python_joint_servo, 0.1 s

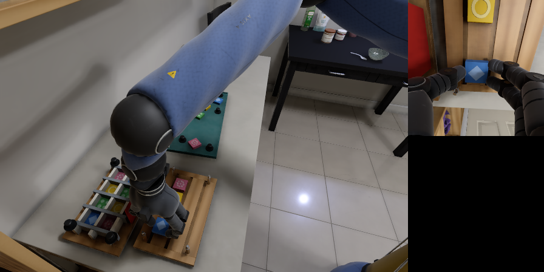R joints 16 106 -37 97 -68 13 -19, 457 -868 58, -1 0 -100, -36 93 0, 34, tips 0 -28 176, 15 28 178, -15 28 178. Torso joints 622. Base. Camera 598 -643 623, -58 -41 -70, -60 80 3
arm.servo_j([0.281, 1.858, -0.651, 1.693, -1.187, 0.221, -0.339])
arm.gripper.move(0.034)
arm.move_thumb(0.000, -0.028, 0.176)
arm.move_index(0.015, 0.028, 0.178)
arm.move_middle(-0.015, 0.028, 0.178)
torso.move(0.622)
base.move(0.000, 0.000, 0.000)

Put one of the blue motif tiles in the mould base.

arm.servo_j([0.279, 1.848, -0.667, 1.695, -1.166, 0.207, -0.334])
arm.gripper.move(0.019)
arm.move_thumb(0.000, -0.019, 0.173)
arm.move_index(0.015, 0.021, 0.176)
arm.move_middle(-0.015, 0.022, 0.176)
